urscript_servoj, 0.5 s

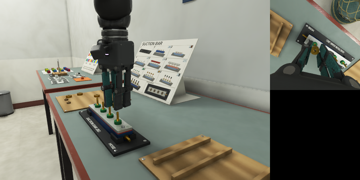R joints 140 42 26 118 -65 -54 34, 645 -289 885, 0 1 -100, -21 98 1, 25. Torso joints 552. Camera 421 -679 1019, 57 79 -24, 81 -59 -2
servoj([2.4477, 0.7399, 0.4452, 2.0581, -1.1368, -0.9498, 0.5991])
rq_move(199)
set_torso([0.552])

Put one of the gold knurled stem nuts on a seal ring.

servoj([2.4398, 0.7349, 0.4393, 2.0582, -1.1438, -0.9389, 0.6045])
rq_move(255)
